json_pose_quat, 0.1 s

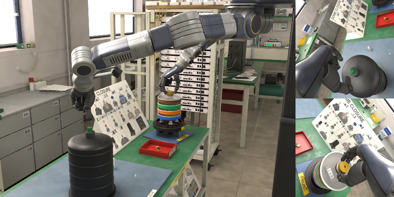R 476 -141 242, -1 -1 -100, 89 46 -2, 34, tips 15 22 124, 24 72 126, 6 72 125, -10 40 66, -21 39 59. L 510 508 279, 0 0 -100, -64 77 0, 30, tips 16 -16 107, 16 -78 107, 7 -44 74, -10 -40 66, -21 -39 59. Base. Camera -110 1341 611, 42 -87 -25, -90 -44 0
{"right": {"position": [0.476, -0.141, 0.242], "rotation": [0.001, -0.522, -0.853, 0.009], "gripper": 0.034, "thumb": [0.015, 0.022, 0.124], "index": [0.024, 0.072, 0.126], "middle": [0.006, 0.072, 0.125], "ring": [-0.010, 0.040, 0.066], "little": [-0.021, 0.039, 0.059]}, "left": {"position": [0.510, 0.508, 0.279], "rotation": [0.000, -0.339, 0.941, 0.002], "gripper": 0.030, "thumb": [0.016, -0.016, 0.107], "index": [0.016, -0.078, 0.107], "middle": [0.007, -0.044, 0.074], "ring": [-0.010, -0.040, 0.066], "little": [-0.021, -0.039, 0.059]}, "base": [0.000, 0.000, 0.000]}

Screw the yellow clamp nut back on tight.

{"right": {"position": [0.478, -0.142, 0.244], "rotation": [0.000, -0.421, -0.907, 0.002], "thumb": [0.015, 0.023, 0.124], "middle": [0.006, 0.071, 0.125], "ring": [-0.010, 0.040, 0.065], "little": [-0.021, 0.039, 0.060]}, "left": {"position": [0.510, 0.509, 0.278], "thumb": [0.015, -0.016, 0.107], "index": [0.016, -0.077, 0.108], "ring": [-0.010, -0.040, 0.065], "little": [-0.022, -0.039, 0.059]}}
